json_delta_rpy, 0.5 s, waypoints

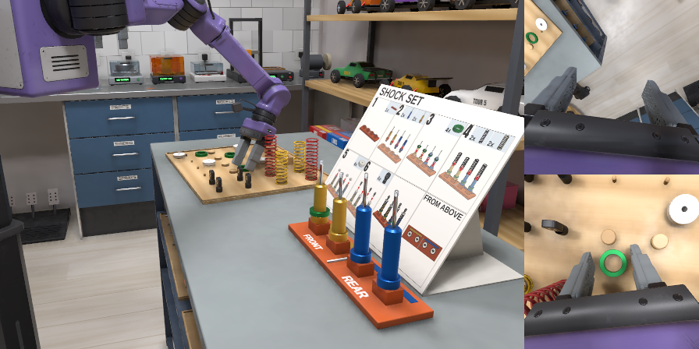R 466 -316 847, -46 21 -86, 41 91 0, 52. L 490 166 1153, 0 0 -100, 0 100 0, 94. Base. Camera -593 -950 1220, 83 45 -31, 48 -88 0

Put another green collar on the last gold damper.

{"right": {"position": {"x": 0.2, "y": 0.1, "z": -0.3}, "rotation": {"roll": -0.2, "pitch": 0.0, "yaw": -0.1}, "grip": 0.00}, "left": {"position": {"x": 0.0, "y": 0.1, "z": -0.1}}, "base": {"forward": 0.0, "left": 0.0, "turn_left": 0.1}}
